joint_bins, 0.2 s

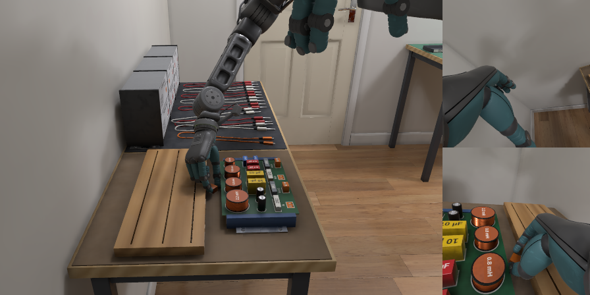R joints 11 56 -55 94 98 -20 -34, 394 -203 18, -12 37 -92, 82 56 12, 10, tips 15 29 124, 15 66 125, 6 43 74, -10 40 66. L joints 49 60 -30 135 58 -100 53, 449 242 459, 0 0 -100, -100 0 0, 96, tips 15 12 123, 21 -106 124, 4 -106 125, -13 -107 122. Torso joints 483. Base. Camera 702 497 514, -38 -81 -45, -90 43 -1

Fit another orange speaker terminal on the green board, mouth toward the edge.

128 128 128 128 128 128 128 11 129 132 128 128 124 128 128 128 128 128 128 128 128 128 128 128 128 128 128 255 128 128 128 128 128 128 128 128 128 128 128 128 128 128 128 128
